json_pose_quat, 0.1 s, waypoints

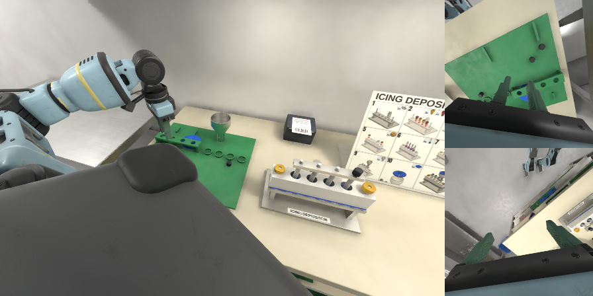R 349 -314 1305, 0 1 -100, 0 100 1, 110. L 294 543 1040, 0 0 -100, 11 99 0, 34. Base. Head 48 43. Camera 117 62 1407, 49 55 -68, 75 -67 0
{"right": {"position": [0.349, -0.314, 1.305], "rotation": [0.001, 0.001, 1.000, 0.003], "gripper": 0.110}, "left": {"position": [0.294, 0.543, 1.040], "rotation": [0.000, -0.057, -0.998, 0.001], "gripper": 0.034}, "base": [0.000, 0.000, 0.000], "head": [0.842, 0.745]}

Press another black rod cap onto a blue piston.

{"right": {"position": [0.349, -0.314, 1.304], "rotation": [0.002, 0.001, 1.000, 0.003]}, "left": {"position": [0.283, 0.561, 1.022], "rotation": [0.001, -0.071, -0.997, 0.002], "gripper": 0.035}, "head": [0.841, 0.745]}
